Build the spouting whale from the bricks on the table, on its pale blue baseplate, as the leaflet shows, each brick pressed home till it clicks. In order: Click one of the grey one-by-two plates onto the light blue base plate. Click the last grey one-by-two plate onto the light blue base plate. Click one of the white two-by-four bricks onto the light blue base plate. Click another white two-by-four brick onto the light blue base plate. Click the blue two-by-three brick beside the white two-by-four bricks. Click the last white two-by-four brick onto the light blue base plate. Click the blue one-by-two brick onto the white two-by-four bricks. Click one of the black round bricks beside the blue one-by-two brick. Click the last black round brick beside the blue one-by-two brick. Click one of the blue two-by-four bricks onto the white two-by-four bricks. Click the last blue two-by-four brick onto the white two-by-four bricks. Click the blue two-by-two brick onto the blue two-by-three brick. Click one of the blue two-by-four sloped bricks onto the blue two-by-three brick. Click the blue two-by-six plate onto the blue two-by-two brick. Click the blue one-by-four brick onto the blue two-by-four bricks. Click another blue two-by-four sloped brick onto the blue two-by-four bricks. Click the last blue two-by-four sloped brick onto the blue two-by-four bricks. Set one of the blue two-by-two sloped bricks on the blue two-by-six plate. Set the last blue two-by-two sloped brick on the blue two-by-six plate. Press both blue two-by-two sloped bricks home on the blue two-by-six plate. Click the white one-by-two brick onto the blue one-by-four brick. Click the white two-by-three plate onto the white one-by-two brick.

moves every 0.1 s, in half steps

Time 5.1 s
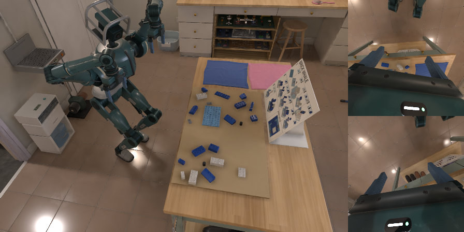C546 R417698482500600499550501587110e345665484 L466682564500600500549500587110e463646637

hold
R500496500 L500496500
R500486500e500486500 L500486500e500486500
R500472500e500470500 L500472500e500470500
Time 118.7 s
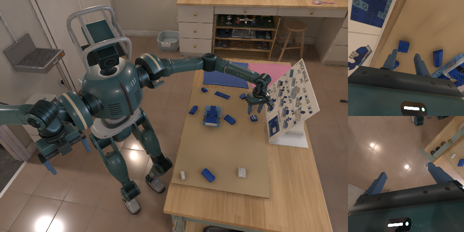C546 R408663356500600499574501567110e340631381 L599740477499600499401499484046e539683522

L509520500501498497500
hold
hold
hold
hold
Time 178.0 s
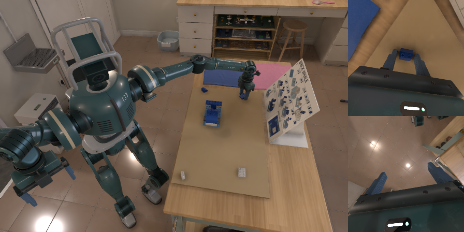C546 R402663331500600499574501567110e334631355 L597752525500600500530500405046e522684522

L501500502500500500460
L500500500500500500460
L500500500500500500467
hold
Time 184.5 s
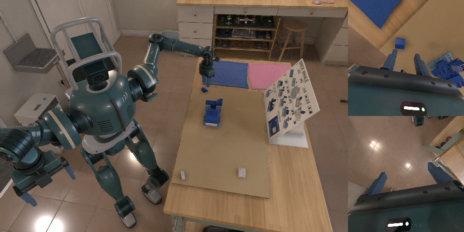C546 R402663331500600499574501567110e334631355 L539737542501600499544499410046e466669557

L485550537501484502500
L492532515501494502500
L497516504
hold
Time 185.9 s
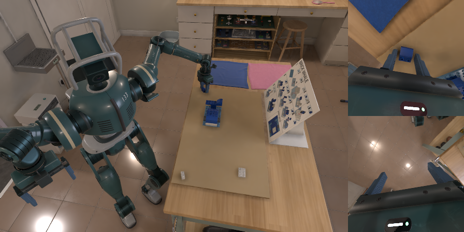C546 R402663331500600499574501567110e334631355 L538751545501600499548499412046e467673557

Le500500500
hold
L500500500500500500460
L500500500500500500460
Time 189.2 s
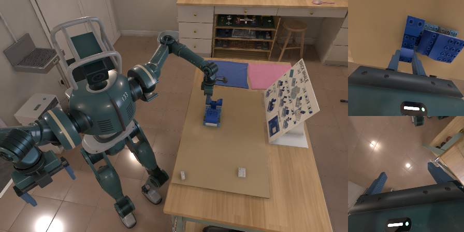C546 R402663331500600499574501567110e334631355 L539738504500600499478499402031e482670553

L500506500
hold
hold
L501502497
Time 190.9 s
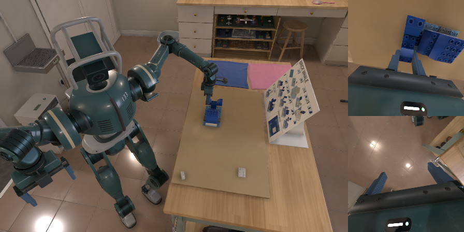C546 R402663331500600499574501567110e334631355 L538738504500600499478499402031e482670553

L500500500500500500510
L500500500500500500509
hold
hold
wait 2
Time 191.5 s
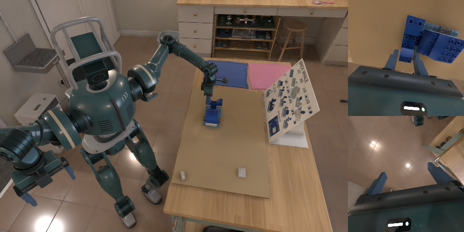C546 R402663331500600499574501567110e334631355 L538738504500600499478499402040e482670553

L500488500
L500474500500504500500
L502464499500514500500
L506462499500526500500e502504499
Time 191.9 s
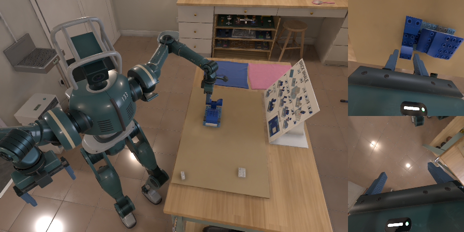C546 R402663331500600499574501567110e334631355 L539733504501600499474499404040e482670553

L510476497500546500500e506510499
L512490496500566500524e512510496
L514498497501580502500e517502494
L516500496501586502500e519502493
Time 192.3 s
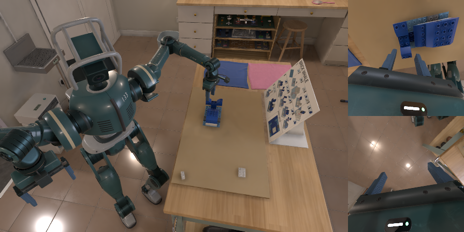C546 R402664331500600499574501567110e334631355 L541730503500600500435500424053e484671553

L517502494500590500500e517504494
L516500496500590500500e515506495
L516500496500588500500e513504495
L516500496500584500500e513506495
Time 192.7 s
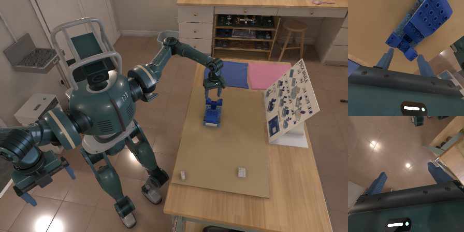C546 R402663331500600499574501568110e334631355 L544730502500600500402500480064e487672551

L513502498500570500500
L510500497500552500500
L505500497500530500500
L502500499500514500500
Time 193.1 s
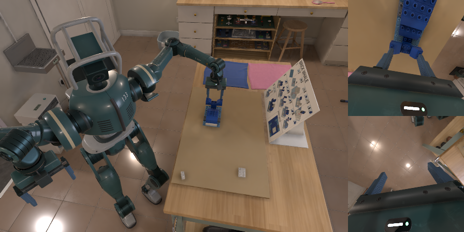C546 R402663331500600499574501567110e334631355 L547730501500600500402500520064e489673551

hold
hold
hold
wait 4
L500506500
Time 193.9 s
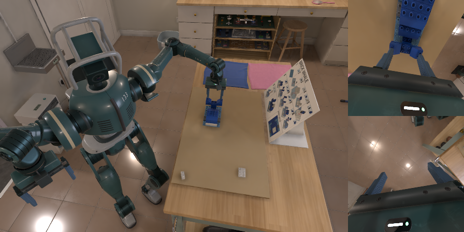C546 R402663331500600499574501567110e334631355 L547730502500600500402500522064e489673551

L501514502497498499500
L501516502
L501512502
L500510500
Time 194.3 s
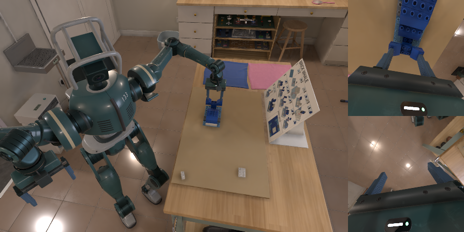C546 R402663331500600499574501567110e334631355 L547733502501600499402501521064e489673551

L500510500
L499514498
L499518498
L499524498
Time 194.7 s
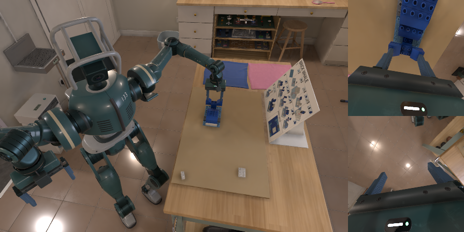C546 R401664331500600499574501568110e334631355 L547733502501600499402502521065e489672551

L500528500501500502496
L500528500
L500532500
L500534500
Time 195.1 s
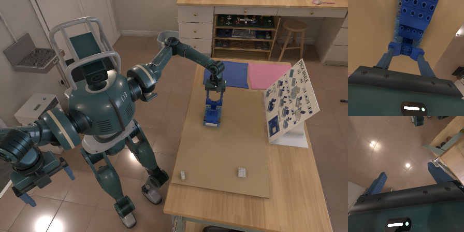C546 R401664331500600499574500567110e334631355 L547734502501600499402501521064e489672551

hold
L499534498498500501506
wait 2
L500520500
L500508500
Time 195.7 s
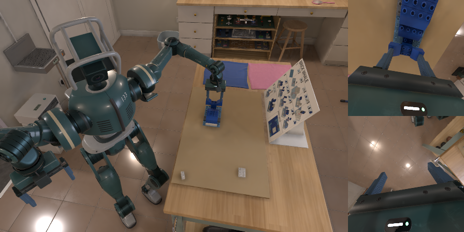C546 R401664331500600499574500567110e334631355 L547734502501600499402501521064e489672551

L500498500e496504502
L500490500e498504501
Le500502500
L499494498
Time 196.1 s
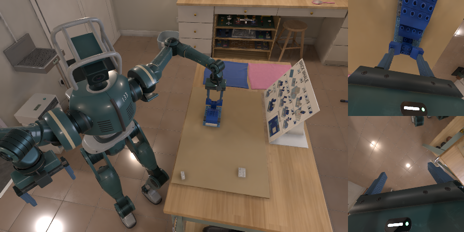C546 R402663331500600499574501567110e334631355 L547733502501600499402501521060e489673551

hold
hold
L494490488
L486482469500498500500
L473486438502494499500
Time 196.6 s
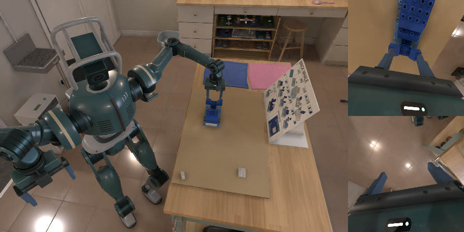C546 R402663331500600499574501567110e334631355 L545730499501600499402501520060e489673551

L462496412502492499469
L454500391500492500500e556516469
L449500382500490500500
L448500380500490500500
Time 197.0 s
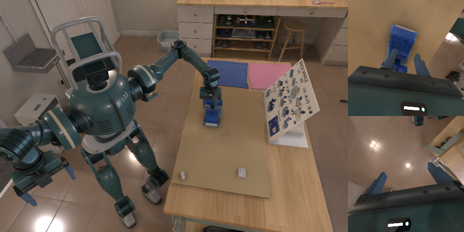C546 R402663331500600499574501567110e334631355 L536730477502600500401502514042e500675545

L447502379501490502500
L447502379500490500500
L447502379500490500500
L447500379498488501500
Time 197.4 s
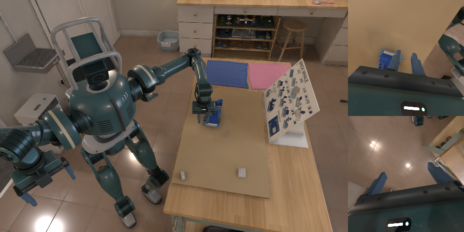C546 R402663331500600499574501567110e334631355 L524730452501600500400501507029e519679527

L446500380498488501500
L446502380500490500500e560516366
L447502379500490500500
L446500377500490500500
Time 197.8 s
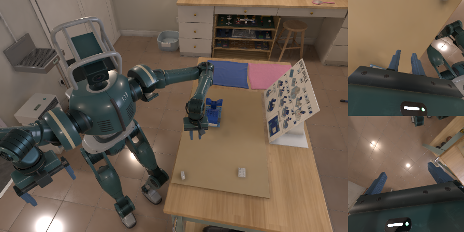C546 R402663331500600499574501567110e334631355 L512730426501600500400501499029e532683498

L446502380500490500500
L447510381498490501500
L448522385497490499500
L457542403499492498500
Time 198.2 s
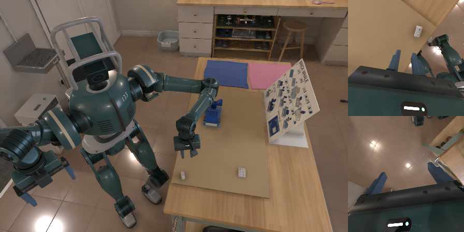C546 R402663331500600499574501567110e334631355 L501732401500600501400500491029e533687468

L467558427500494500500
L482554460
L494538483
L500520496
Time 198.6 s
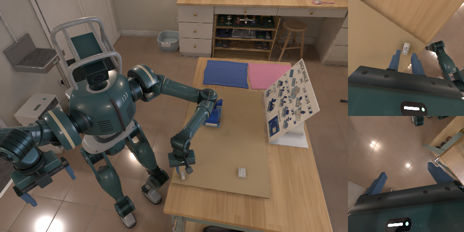C546 R402663331500600499574501567110e334631355 L496742390500600501401500488029e530692457

hold
hold
hold
hold
L500510500498500501500
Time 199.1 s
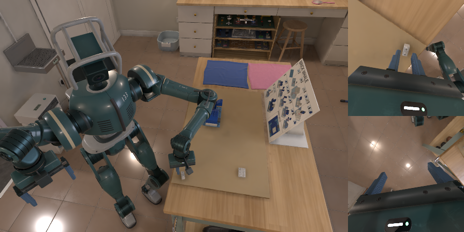C546 R402663331500600499574501567110e334631355 L496743390500600501401500488029e530692457

L501520502
L501530502
L503532501
L500526500498502501500
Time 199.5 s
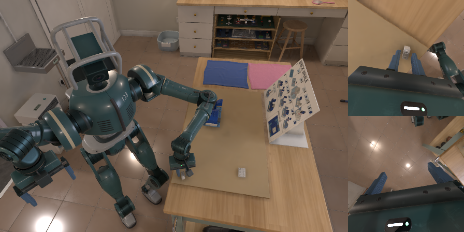C546 R402663331500600499574501567110e334631355 L496748390500600500401500488029e529695458

L500516500
hold
hold
L500500500500498500471
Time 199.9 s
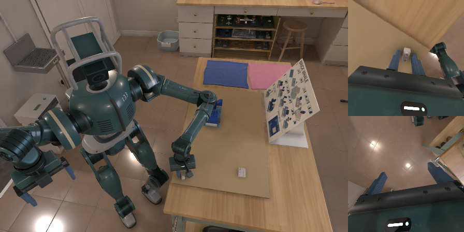C546 R402663331500600499574501567110e334631355 L496750390499600499401499489029e529696458

hold
hold
hold
hold
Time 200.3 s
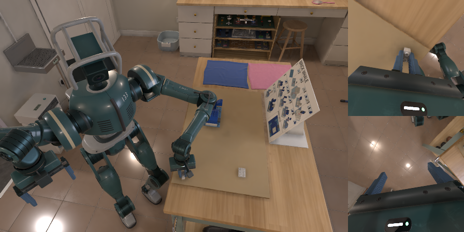C546 R402663331500600499574501567110e334631355 L496750390499600499401499488015e529696458

hold
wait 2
L503488505
L506472512500496500500e508478512
L517446534500486500500
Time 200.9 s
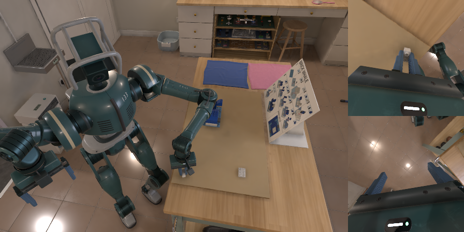C546 R402663331500600499574501567110e334631355 L497746392499600499401499486015e530694460

L530426559500476500500
L544422583500466500500
L553430601502458499500
L557452612502454499500
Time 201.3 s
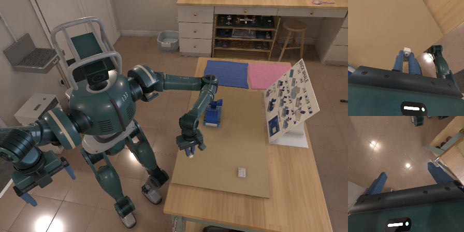C546 R402663331500600499574501567110e334631355 L507731411500600498408500460015e534686478

L558476614503452501500
L558492614503454501500
L560498613503454501500
L558500614502454499500
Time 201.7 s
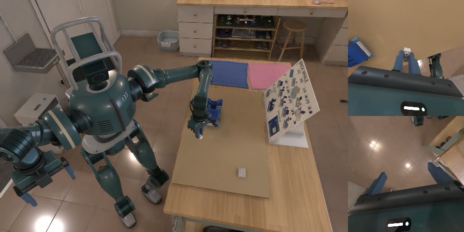C546 R402663331500600499574501567110e334631355 L520729435500600499427500432015e530683506

L558500614500454500500
L558500614500454500500
L558500614502454499500
L556500611502454499500
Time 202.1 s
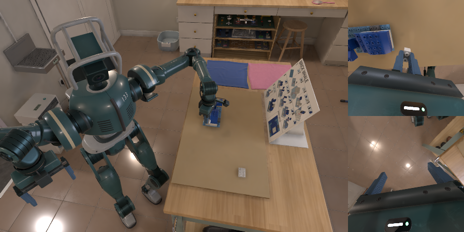C546 R402663331500600499574501567110e334631355 L532729459500600500454500411015e516678530

L555500604502456499500
L546500586500464500500e448490549
L533502564500474500500
L519508537502484499500
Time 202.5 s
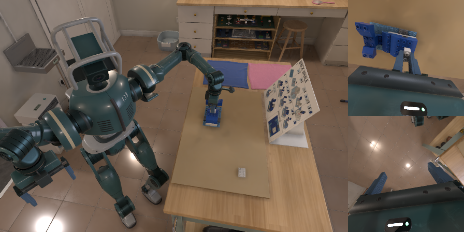C546 R402663331500600499574501567110e334631355 L541730475500600499477499403015e505675541

L508514516
L503512505
L501506502500500500500
hold
